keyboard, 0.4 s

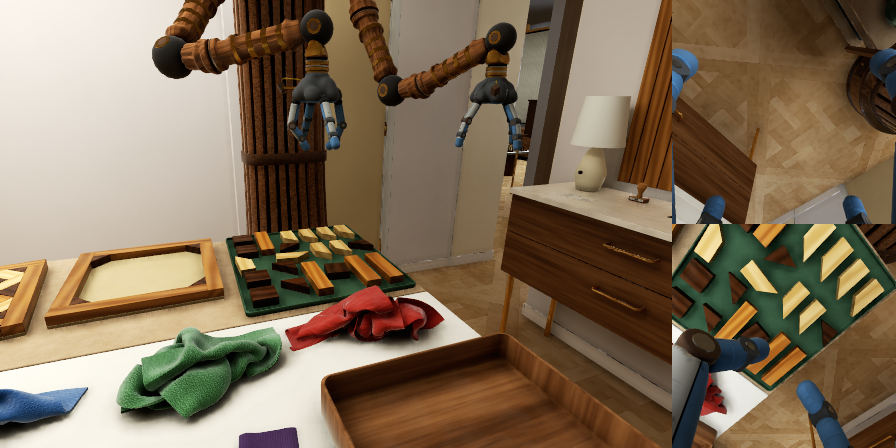R -48 127 1051, 0 100 -1, 94 0 34, 45, tips 0 -32 179, 144 0 160, 0 32 179, -144 0 160. L 465 128 1193, 0 100 0, -90 0 -43, 195, tips 0 110 179, 110 0 179, 0 -110 179, -110 0 179. Base. Camera 466, 0 32 95, 100 -1 0

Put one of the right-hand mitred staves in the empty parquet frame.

R> d34 w89
